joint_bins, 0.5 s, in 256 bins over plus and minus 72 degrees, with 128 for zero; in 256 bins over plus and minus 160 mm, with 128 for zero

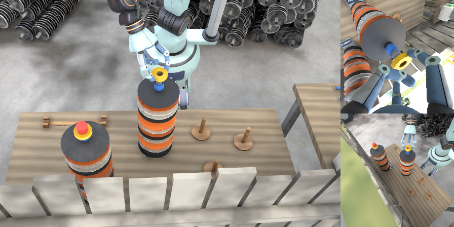R joints 36 -4 94 -137 -77 95, 429 -109 491, 43 41 -81, 61 53 59, 51, tips 0 28 102, 32 15 148, -33 16 148. Torso joints 193. Base. Camera 1224 -177 1335, -59 10 -80, 7 99 7

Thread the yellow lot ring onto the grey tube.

127 128 136 129 135 123 65 128 128 128 128 128 128 128 128 128 128 128 128 128
